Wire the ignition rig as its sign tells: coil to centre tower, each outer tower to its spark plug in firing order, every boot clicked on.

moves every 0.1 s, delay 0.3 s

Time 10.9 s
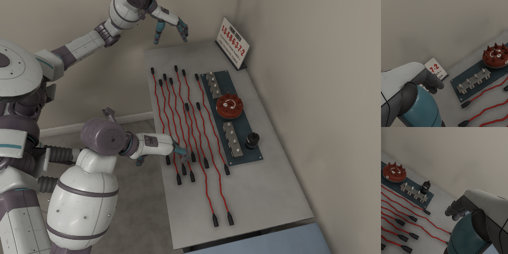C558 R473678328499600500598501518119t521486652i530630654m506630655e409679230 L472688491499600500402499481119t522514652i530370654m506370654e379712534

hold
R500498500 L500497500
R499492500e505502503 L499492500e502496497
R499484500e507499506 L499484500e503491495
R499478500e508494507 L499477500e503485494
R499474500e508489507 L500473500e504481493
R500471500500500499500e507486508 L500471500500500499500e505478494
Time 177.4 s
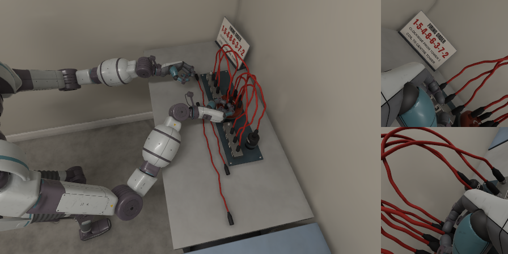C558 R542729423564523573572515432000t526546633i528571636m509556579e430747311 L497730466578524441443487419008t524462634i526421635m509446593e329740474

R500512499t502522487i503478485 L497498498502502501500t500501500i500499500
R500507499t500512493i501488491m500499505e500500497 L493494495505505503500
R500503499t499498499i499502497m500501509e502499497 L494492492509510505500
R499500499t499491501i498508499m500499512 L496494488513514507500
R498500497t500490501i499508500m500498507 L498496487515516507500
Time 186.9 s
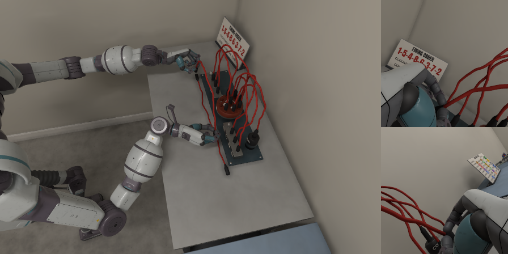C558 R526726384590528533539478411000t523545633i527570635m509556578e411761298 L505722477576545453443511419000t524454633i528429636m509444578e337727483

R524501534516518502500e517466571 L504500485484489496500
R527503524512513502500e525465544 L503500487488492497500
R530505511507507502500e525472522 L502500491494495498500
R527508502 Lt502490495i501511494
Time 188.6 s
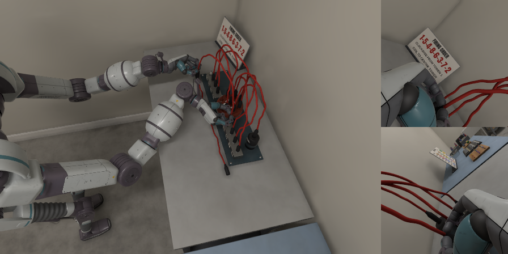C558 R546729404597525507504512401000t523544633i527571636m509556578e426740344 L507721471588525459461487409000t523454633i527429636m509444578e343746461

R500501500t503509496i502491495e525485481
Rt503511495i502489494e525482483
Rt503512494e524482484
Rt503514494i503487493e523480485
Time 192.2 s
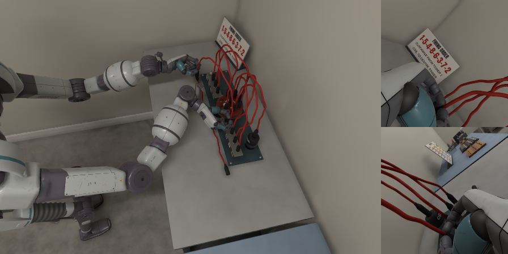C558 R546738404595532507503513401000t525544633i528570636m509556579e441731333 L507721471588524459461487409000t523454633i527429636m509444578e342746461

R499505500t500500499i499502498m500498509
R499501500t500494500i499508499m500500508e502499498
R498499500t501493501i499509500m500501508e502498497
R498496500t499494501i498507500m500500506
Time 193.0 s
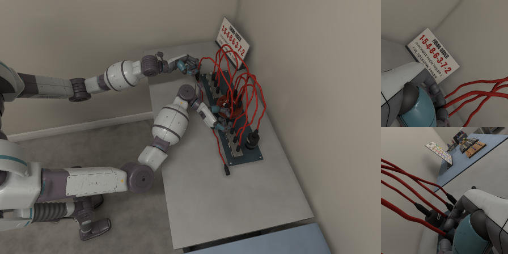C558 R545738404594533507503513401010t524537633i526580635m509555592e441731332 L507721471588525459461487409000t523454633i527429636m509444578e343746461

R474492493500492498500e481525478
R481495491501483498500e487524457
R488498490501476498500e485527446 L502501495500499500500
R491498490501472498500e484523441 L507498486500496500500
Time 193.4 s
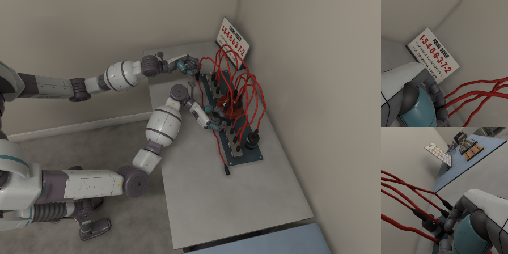C558 R536735403594533510506513401008t524538633i526578635m509554593e435738330 L507721471588525459461487409000t523454633i527429636m509444578e343746461

R492498491501472498500e490515436 L513496474500491500500
R494497490501471497500e497504431 L519495462500486500500e534519442
R495499490501471497500e500497429 L525498455500481500500t502491496i502509495e539513442
R495498490501471498500e503489429 L529497455500479500500t502490496i502510495e542499456
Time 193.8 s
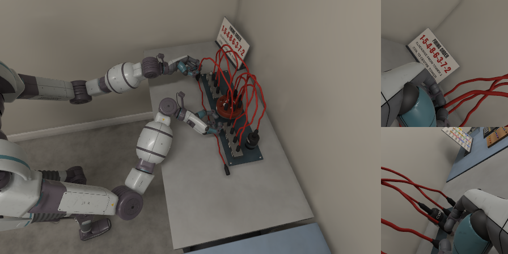C558 R530733400584530545543514411008t524538633i526578635m509554593e429749304 L510720467590524464466487407000t523454633i527429636m509444578e347749453

R495499491501471498500e505482430 L531498457501480500500t502489495i502511494e544487473
R495498491501471498500e507475432 L535498461501483500500t502487494i502513493e546478484
R495499491501473499500e507472438 L536500468500487500500t502486493i502514492e544477483
R496499491501477499500e508472449 L533501478e535481483
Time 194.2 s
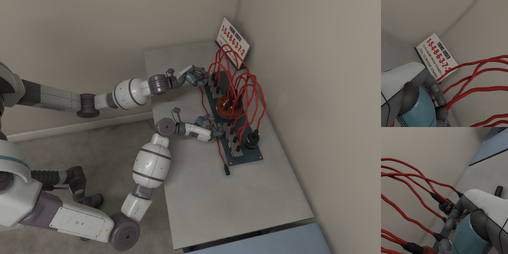C558 R528732398565528571571513431008t524538633i526578635m509554593e429747284 L520719452596525486489487401000t524454633i527429636m509444578e359752438

R497500492501481499500 L527503487t503488494i503513493
R497499494501486499500 L520502495t503487494
R498498496500491500500 L513501499500500500500t503486493i503514492
L506501500t502488494i501513493
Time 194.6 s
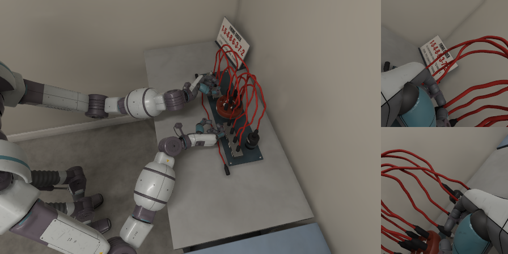C558 R524731395535525590591512461008t524538633i526578635m509554593e433735257 L535720441597525500503488401000t523454633i527429636m509444578e378743430

Lt501492496i500509495
L500500500t501494498i501507497
hold
hold
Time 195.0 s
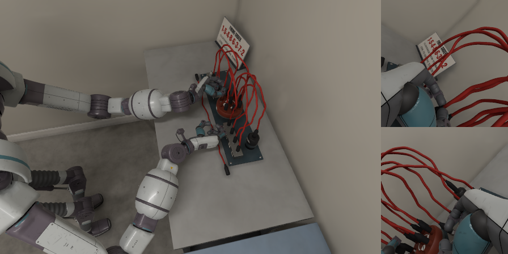C558 R523730394528525593594512468008t524538633i526578635m509554593e434732252 L539720440597525500503488401000t523454633i527429636m509444578e381741428

L500502499501500500500
L499504499
L499506499501500500500
L500506500
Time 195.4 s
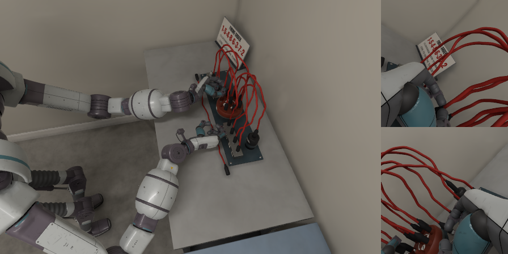C558 R524731394528525593594512468008t524538633i526578635m509554593e434731252 L539720440597525500503488401000t523454634i527429636m509444578e381741428

L500508500
L500508500
hold
hold
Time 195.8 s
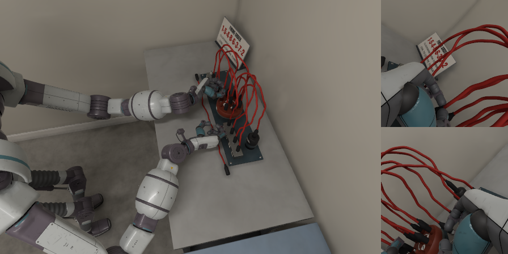C558 R524731394528525593594512468008t524538633i526578635m509554593e434731252 L539722440597525500503489401000t523454634i527429636m509444578e380742428

L500500500
hold
L500501500t502492496i501508495
L499506500t502488494i502512493m500500501e498500503
L498512500
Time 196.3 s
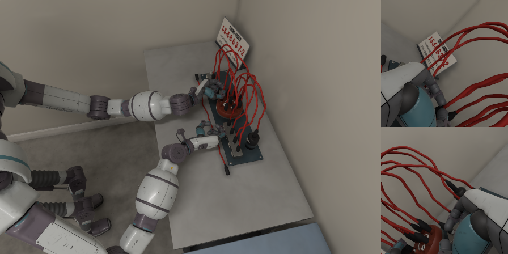C558 R524731394528525593594512468008t524538633i526578635m509554593e434731252 L539724440597525500503489401000t523454634i527429636m509444578e380742428

L498515500
L499517499t503487494i503513493
L500519500t502484492i503515491m500500499
L500521500t502482490i503518489
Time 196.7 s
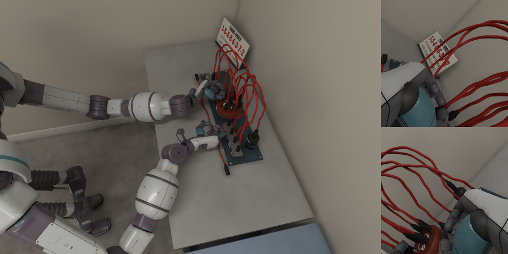C558 R523730394528525593594512468008t524538633i526578635m509554593e434731252 L538727440597524501503489401000t524454633i527429636m509444579e379743428

L500521500t502480489i503520488
R502502501 Lt503477487i505522486
Lt502475485i504524484
hold
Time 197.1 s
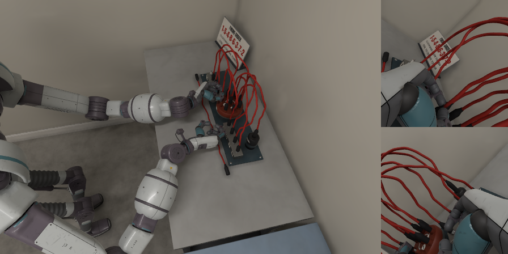C558 R523730394528525593594512468008t524538633i526578635m509554593e434731252 L538729440597524500503490401000t526454633i528429636m509444578e378744427

R501501500t500498500i500502500 L500516500t503476486
R495498497499499500500t500494500i499506500 L500512500t502485496i501515496m500501503
R489495493496499500500t500491501i499509500 L499507500t500508513i496490513m500502509
R487492486489497500500t500489501i499510500 L499503500t494529519i494469518m500501508e499500503
R488492481483495500500t500489503i499510503 L502500500t494534515i495468513m500501510
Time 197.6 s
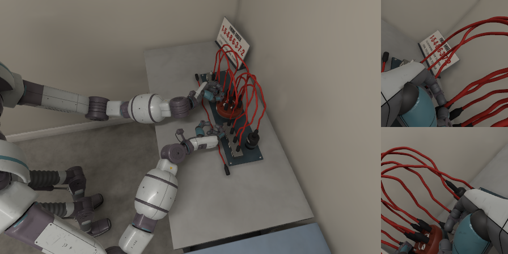C558 R523730394528525593594512468010t524537633i526579635m509554593e434731251 L538729440597524500503490401000t526454633i528429636m509444578e378744427

R492492477480494500500t498490508i497510508 L502494500t499527507i498477504m500500507
R493496477479494501500t496490513i497509512e518452476 L496496499t501512502i500493501
R497497478478493501500t498491514i498507515 L487496500t500503501
R499498480478493501500t501493511i499504510 L479495501t499500500i500501500
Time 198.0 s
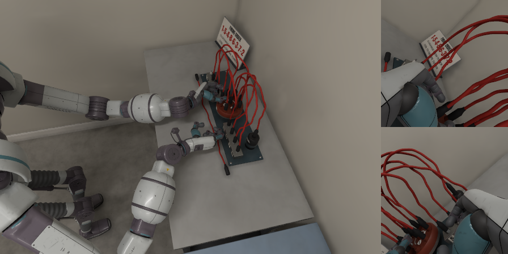C558 R517728388524540588596507471029t524524636i524592638m509555593e438719241 L538729440597525501503489401040t521483652i521399654m509446590e378744428

R501500482478494501500t502496505i500504505 L469494503e476514511
R502500483479494501500t502499502 L462493507501501501500e470514518
R502500484479494501500t500499500 L459492514507506507500e467507535
R503501484479494500500t499499500 L462493519513511514500e467496551
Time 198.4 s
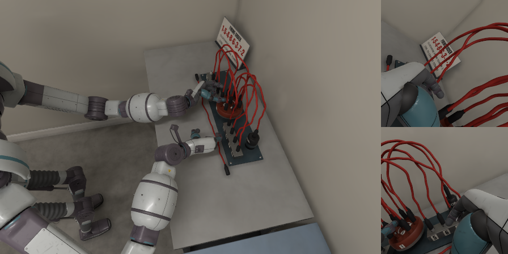C558 R516728378516565574598500479046t522512653i521602654m509555593e444703235 L531727440597525500503489401048t521489653i522395655m509446593e372747430

R504503486478494500500 L468495522517515518500e471485561
R505504486478494501500t499500500 L474497523518516520500e476477561
R505505486479494501500 L479499523518517521500e481470559
R506505486479494501500 L482499522518517521500e485465555
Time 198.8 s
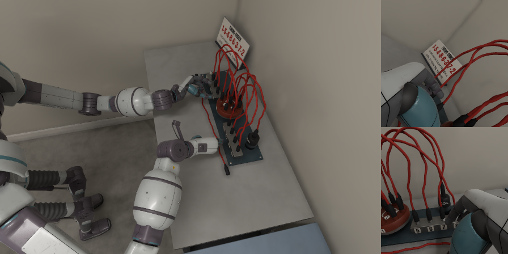C558 R516729371512582556599495487048t522511653i522605655m509555593e447696235 L517724444594534496497498400048t521489653i521395655m509446593e362749442

R506506487479494501500 L484500522518516520500e488462550
R507506487479494500500 L486501522518516520500e491461545
R508507487479495500500 L488503522517516521500e495460540
R508509488479495500500 L490504522517516521500
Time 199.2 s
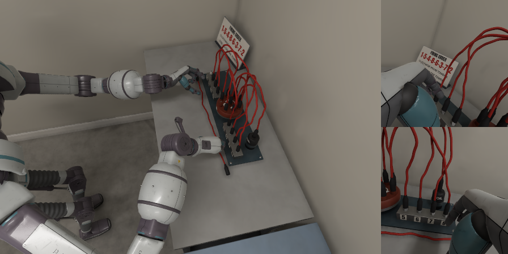C558 R519731363507596526600493499048t521511653i522605655m509555593e453690240 L506725454576564489469520407048t521489653i521395655m509446593e352734470

R510510489479494500500 L492504522518516521500
R511512488478494500500 L493505522518516521500
R513514489478495500500 L494506521517516520500
R515516491479495500500 L495509522517516520500e507466516
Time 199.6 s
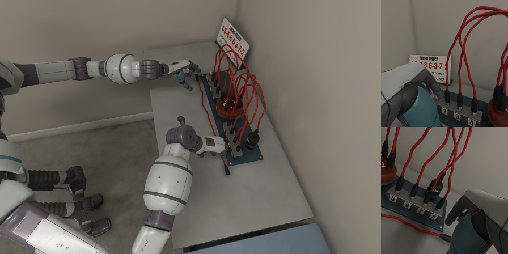C558 R521734357506600501600494508048t521511653i522605655m509555593e456688245 L500727461555583492446528421048t521489653i521395655m509446593e351722481

R515516495483495500500 L497512521517516520500e510469512
R515515497487496500500 L499514522518516520500e513472508
R512514498492498500500 L502519520518516520500
R510510500 L505520520517515519500
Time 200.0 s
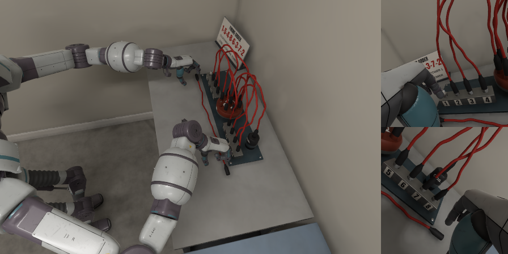C558 R527740352507596472598498517048t521511653i522605655m509555593e460688253 L496731471528596505422526443048t521489653i521395655m509446593e352709489

R506506500 L507521516514513517500
R502502500 L508519511512510513500
L509516506509507509500
L507513503506505506500
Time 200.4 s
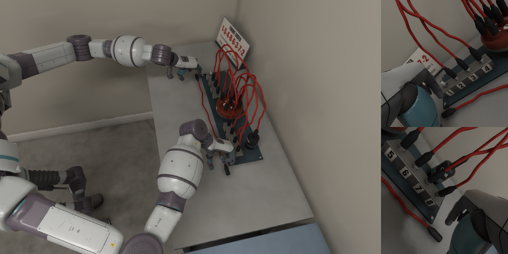C558 R532745350508591460598501521048t521511653i522605655m509555593e462689259 L496739481501596528405510471048t521489653i521395655m509446593e361698490

L504507501503503504500
hold
R500500500 L500500500
hold
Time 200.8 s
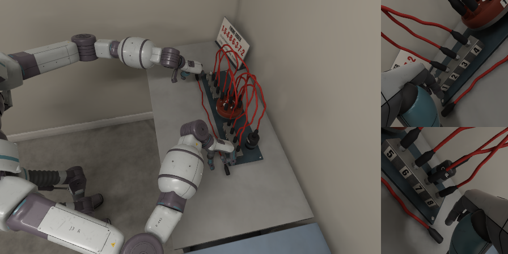C558 R532746350508591460598500521048t521511653i522605655m509555593e462689259 L498745484493592539402501480048t521489653i521395655m509446593e366697488

R500502500 L500502500
R499509500 L501510500
R498516500 L501518499500499499500e500505498
R499518500 L501520499
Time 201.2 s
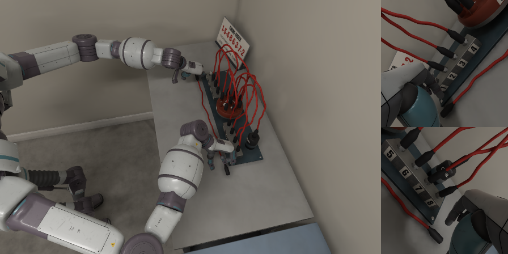C558 R532746350508591460598500521048t521511653i522605655m509555593e462689259 L499745484492591540402499481048t521489653i521395655m509446593e366697487

R500515500e499503500 L501517500
R499513500e499502500 L500514500
R498511500e499502499 L499511500
R492507498 L494506499
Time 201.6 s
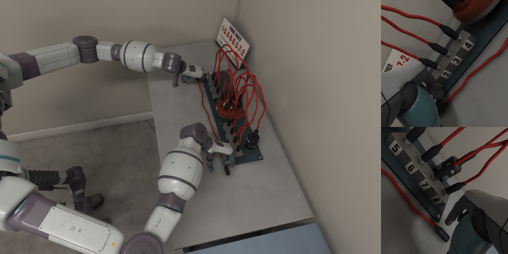C558 R532751350508591460598500521048t521511653i522605655m509555593e462691259 L499752484492591540402500481048t521489653i521395655m509446593e366698486

R485503497 L488503498
R479501495 L483502497
R476500495 L481502497
R477501495t501499500 L482502497
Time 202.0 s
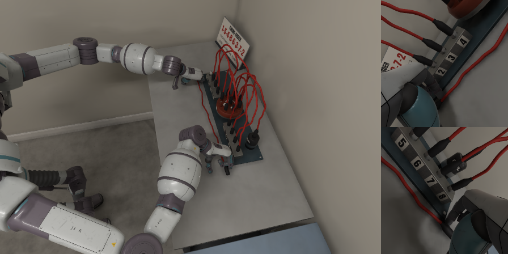C558 R529755350508591460598500521048t521512653i522605655m509555593e461692258 L497755484492591540402500481047t520488653i521395655m509446593e364701487

R481499496 L485500498t502501500
R491491498 L492491499
R499482500e502491498 L499483500t502502500
R502484501e503491500 L501484501t500501500
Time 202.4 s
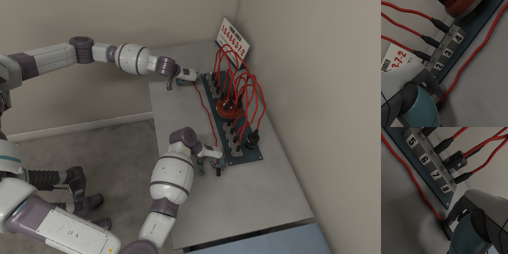C558 R520755348508591460598500521048t521511653i522605655m509555593e459693253 L490755482492591540402500481047t520488653i521395655m509446593e359702489

hold
R499501500500500501500
Lt500499500
hold
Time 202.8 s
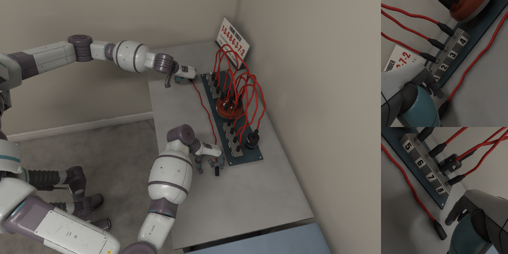C558 R519750347508591460598500521048t521511653i522605655m509555593e459690253 L489750482492591540402500481049t522490653i521395655m509446593e358700490

R501500500t500501499i500499499 L501500500t500498499i500502497
R502501501500502500500t500505494i500495493 L502501502500499500500t500495494i500506491
R504502502500504500500t502509486i501492488 L504502503500497500500t501491486i502508486
R506503504500505500500t502510482i502491484 L506503505500496500500t502490482i503508485
R508503504500506500500t502508487i503492488 L507503506500495500500t502492487i503508490
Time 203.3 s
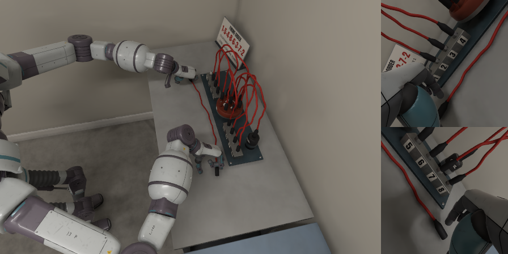C558 R520750347508591460598501521048t521511653i522605654m509555593e459690253 L490750482492591540402500481047t522488653i521396654m509446593e358700490

R509504504500507500500t501507493i502492493 L507503506500494500500t501493494i502509496
R508504504500508499500t500509498i501491498 L507503506500494500500t500492498i501510499e511498494
R508504504500508499500t500509499i501490499 L507503506500494500500t500492499i500505500e510497495
R508503504500507500500t500506500i501495500 L507503506500494500500i500505500
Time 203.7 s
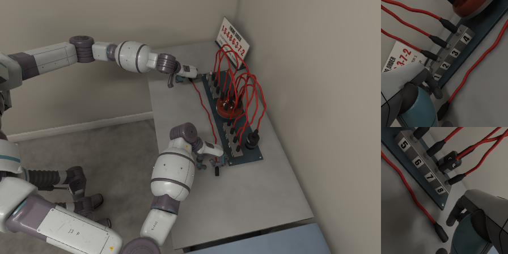C558 R522751349505592460599501514029t524524635i524592637m509555593e460692257 L492751484490592539403500475029t524476635i525408636m509446593e361700489

R507503504499506500500t500501500i500496500 L506504505500495501500t500499500i500504500
R507502504500505500500i500498500 L506503505500496500500t500499500
R505502503500504500500t500501500 L505502504501496500500t500498500i500502500
R504503501500504500500t500503500i500499500 L503503503501497500500t500496500
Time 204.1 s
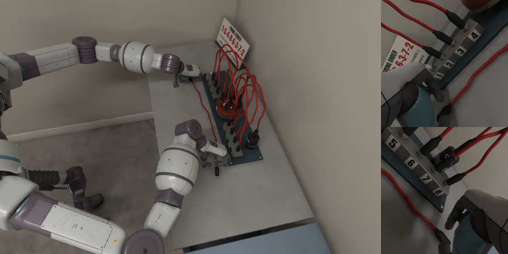C558 R525753350500591460600501502014t524534633i526581635m509555593e462694264 L495753487486592537406499466014t524467633i526418636m509446593e366700486

R502509501t500501500i500498500 L502509502t500500499i500502499
R501516501t501505498i501494498m500500497 L501516501t500496498i501505498m500500497
R500517501t500502500i500500501m499500500e499504501 L500517500t500499500i500499500m499500500
R500513500i500502500m500500501 L500512500t500498500i500501500m499500500
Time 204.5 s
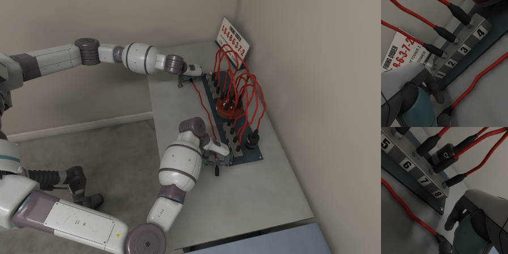C558 R527754351497591460600501495012t524535633i526579635m509555593e463695267 L496754489484591537408499461011t524464633i526421636m509446593e369700484

R500506499 L500506500t500500501i500498501m500500502
Li500498501
Ri500501501
Ri499501502 Li499498501
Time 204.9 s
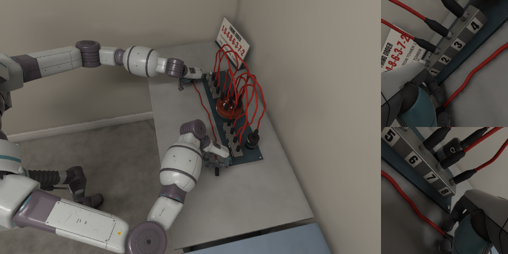C558 R527759352497591459600501495008t524538633i526578635m508554592e462696268 L496760489484591537408499461008t524463633i526422634m508446592e368703483

Rt500501500i500500501 Lt500498500i500500501
Rt500505500i500497501 Lt500495500i500504501
Ri500496501
Rt500504500i500496501 Lt500496500
Rt500503500i501496501 Li501504501
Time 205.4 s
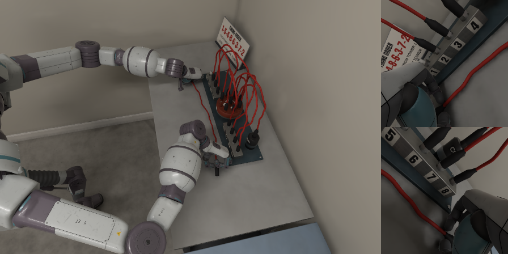C558 R527759352498591460600500496009t524538633i526578635m509555593e462697268 L496760489484591537408500461008t524462633i526422634m509446593e368703483

Ri501496501 Lt500498500i501504501
Rt500503500i501495501 Lt500497500i501504501
Rt500499500i499500500 Lt500501500i499500500
Rt501508495i501492495m500500498 Lt501492496i501508496m500500498
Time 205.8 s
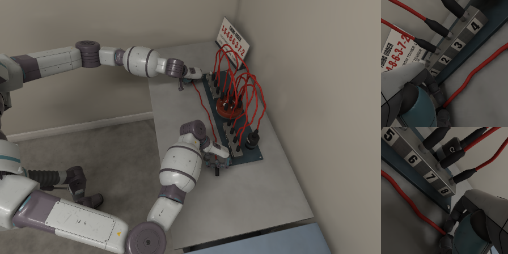C558 R527759352498592460600500495001t524543633i527574635m509555593e462697267 L497759489484591537408500461000t524457633i527426635m509446593e369703483

Rt502517490i503484490m500499496 Lt502483491i503516491m500501496
Rt504524486i505478487 Lt504477486i505522487
Rm500500496 Lt504477487i505522487m500500496
Rt504522488i505479487m500500496 Lm500500496
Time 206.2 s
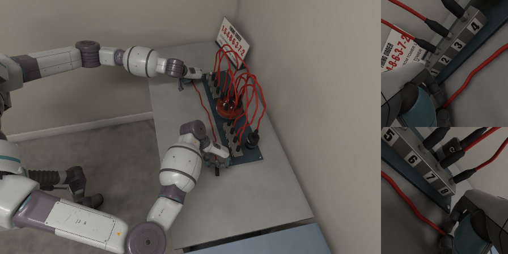C558 R527759352498592460600500495000t524544633i527572634m509555592e462697267 L497760489484591537408500461000t524456633i527428635m509446592e368703483

Rm500500496 Lm500500496
Rm500500496 Lm500500496
R499501500t503520489i504480488m500500496 L499502500499500500500t503480488i504521488m500500496
R498496500503499499500t503518491i504482490m500500496 L498497500497501497500t503482490i504518490m500500496
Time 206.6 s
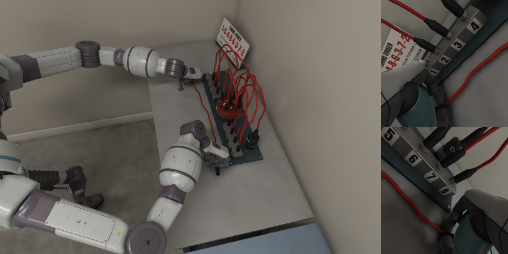C558 R527760352498592460600501495000t524546632i527571634m509554587e462697267 L497760489484591537408500461000t524454632i527429634m509446587e368703483

R497489500507498499500t503516492i503483491m500500496 L497491501494502494500t502484491i503517491m500500497
R497480501513494498500t503514493i503485492m500501497 L495482504490505489500t502485493i503515492m500499497
R497474503517490498500t502511495i502489494m500501497 L495476506487508486500t502489495i502511495e464498522
R496473505518487497500t501507497i499493497 L495475508485510484500t501491496i499509496m500499498e460497523
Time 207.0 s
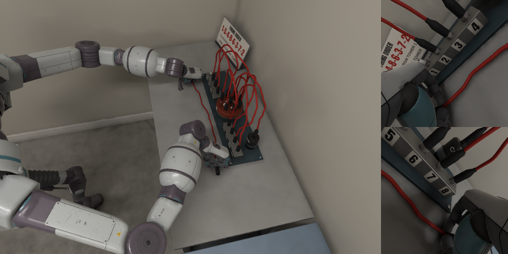C558 R527759352499593462600500496000t524546632i527571635m509554581e462696264 L496759489487593535407501462000t524454632i527429635m509446581e365703485

R497474507518486496500t502508497i500492496m500501499 L496476510485511483500t502490495i500511494m500498499
R498479509519486496500t502510496i501490495 L497481512485511483500t502488494i501512493
R499480512519487496500t503511495i502489494 L498482513484510483500t503487494i502513493
R498480515520489496500t503512494i502488493m500500501 L498482513483508482500t503486493i502514492
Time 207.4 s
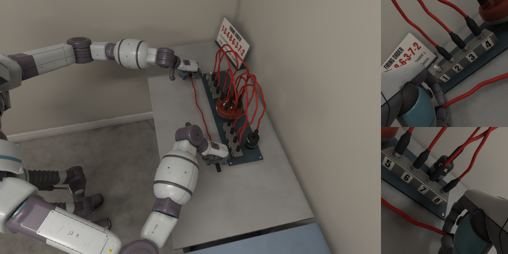C558 R526750354505598481600497508000t523546632i528571635m509555578e458693253 L496751490506598521405512470000t523454633i528429635m509445579e354702491

R498481518520492495500t503514494i502486493e489497479 L498482515483505482500i503514493
R497482521521496496500 L498484515483501482500
R497483524521499497500i502487493 L499485514482497483500
R497484527521503499500 L499487513481493485500e483511499
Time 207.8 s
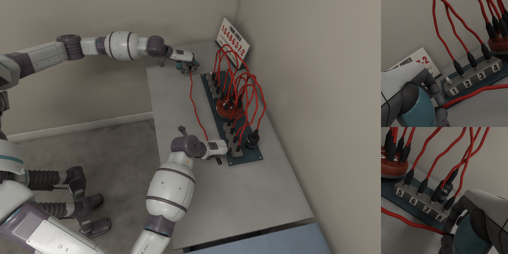C558 R526740361512599512596485524000t523546633i528571635m509556578e452691239 L496742494534594495408532478000t523454633i527429635m509444578e338704497

R496486529520505500500 L500488512481491486500e486514496
R496487531520507501500 L500488511481490488500e489522491
R496489531519508502500 L500490509481489489500e492531485
R496490533519508503500 L501491507481487491500e496538478
